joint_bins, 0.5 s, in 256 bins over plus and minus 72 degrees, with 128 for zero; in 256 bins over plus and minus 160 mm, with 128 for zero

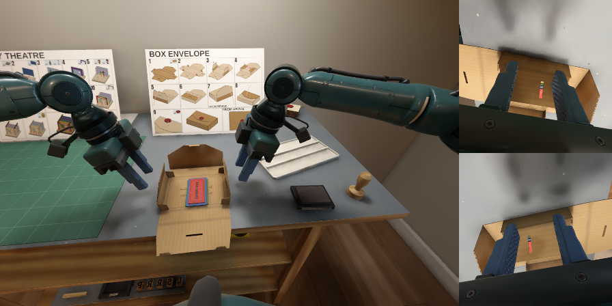R joints 98 39 -88 106 105 -78 -23, 432 -73 72, 0 31 -95, -100 0 0, 40. L joints 114 50 -108 109 114 -71 -36, 432 156 72, 1 -30 -95, 100 0 1, 40. Torso joints 252. Base. Head -6 38. Camera 115 -9 372, 78 -8 -62, -10 -99 0

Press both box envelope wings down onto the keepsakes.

127 118 127 124 125 130 133 94 128 121 126 128 128 133 133 94 129 128 128 128 128 128
